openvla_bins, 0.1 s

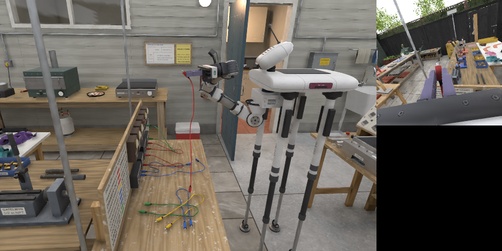R -2 -231 1037, -93 19 -32, -37 -33 87, 13. Base. Camera 889, 1 -93 -37

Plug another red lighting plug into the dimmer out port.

128 128 128 128 128 128 0 128 128 128
